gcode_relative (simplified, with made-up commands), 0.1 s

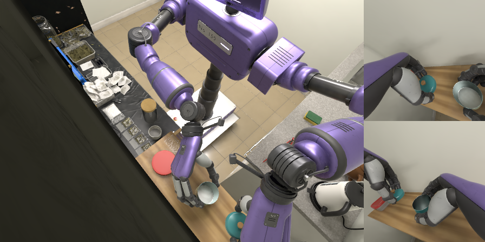R 730 555 450, -1 81 -59, 100 6 6, 78, tips 26 29 218, 36 134 219, 7 133 219, -22 127 213, -48 131 192. L 734 705 512, 0 0 -100, -80 -61 0, 81, tips 26 -28 218, 37 -136 219, 7 -136 219, -22 -129 213, -48 -133 191. Camera 911 526 1290, -34 -30 -89, -75 66 6

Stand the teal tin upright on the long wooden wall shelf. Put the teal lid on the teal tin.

T1 G91 G1 X-0.6 Y3.3 Z-6.4 A0.0 B0.0 C0.0 S62.9
T2 G91 G1 X0.0 Y0.0 Z0.0 A0.0 B0.0 C0.0 S66.6
